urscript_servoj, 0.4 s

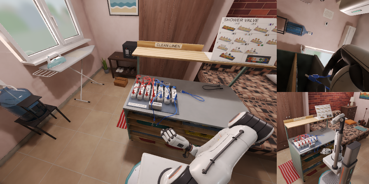R joints 43 65 123 28 117 68, 428 37 759, 81 57 -13, -47 77 43, 11, tips 24 44 154, 25 90 156, 9 61 105, -14 57 94, -30 55 85. Torso joints 470. Base. Head 14 43. Camera 21 175 1541, 71 17 -69, 23 -97 0
servoj([0.7587, 1.1405, 2.1499, 0.4885, 2.0476, 1.1830])
rq_move(235)
set_thumb([0.024, 0.044, 0.154])
set_index([0.025, 0.090, 0.156])
set_middle([0.009, 0.061, 0.105])
set_ring([-0.014, 0.057, 0.094])
set_little([-0.030, 0.055, 0.085])
set_torso([0.470])
set_base([0.000, 0.000, 0.0000])
set_head([0.2359, 0.7573])

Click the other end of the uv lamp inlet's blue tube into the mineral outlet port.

servoj([0.6243, 1.1169, 2.1595, 0.5906, 2.0494, 1.2010])
rq_move(234)
set_thumb([0.024, 0.043, 0.155])
set_index([0.025, 0.090, 0.157])
set_middle([0.009, 0.062, 0.106])
set_little([-0.030, 0.056, 0.084])
set_base([0.000, 0.000, 0.0002])
